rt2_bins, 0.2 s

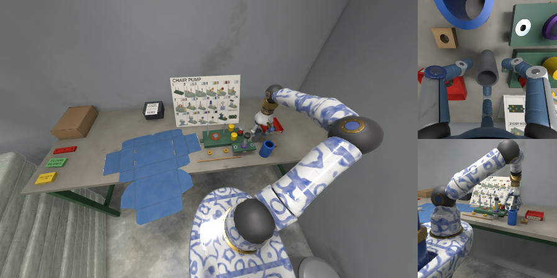R 489 -232 81, 0 0 -100, 54 84 0, 58, tips 0 -37 146, 32 18 146, -32 18 146. Base. Head -10 51. Camera 15 138 679, 61 -11 -78, -17 -99 0

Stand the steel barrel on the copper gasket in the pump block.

0 128 128 128 128 128 128 167 128 130 128 126 127 128 130 127 128 128 128 128 128 128
